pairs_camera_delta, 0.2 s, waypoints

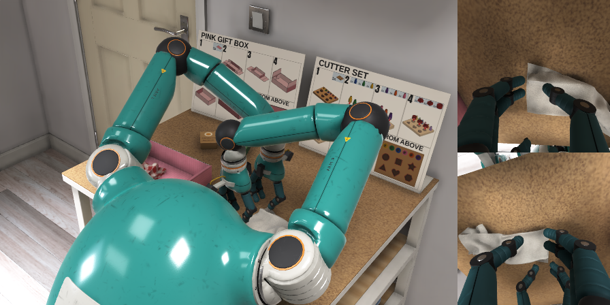R 26 150 1305, 9 81 59, -63 -41 66, 32, tips 0 -25 145, 12 24 146, -12 24 147. L 99 128 1394, -6 81 58, 65 47 -59, 27, tips 0 23 145, 12 -22 146, -12 -21 146. Base. Camera 897, 0 -85 -53

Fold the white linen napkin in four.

R: position x=+0 y=+0 z=+0 grip=+1 thumb thumb_x=+0 thumb_y=+0 thumb_z=+0 index index_x=+0 index_y=+0 index_z=+0 middle middle_x=+0 middle_y=+0 middle_z=+0 | L: position x=-8 y=+8 z=+11 rotation rx=+1.9 ry=-1.3 rz=+1.1 grip=-1 thumb thumb_x=+0 thumb_y=+0 thumb_z=+0 index index_x=+0 index_y=+1 index_z=+0 middle middle_x=+0 middle_y=+0 middle_z=+0 | base forward=+0 left=+0 turn_left=+0.0
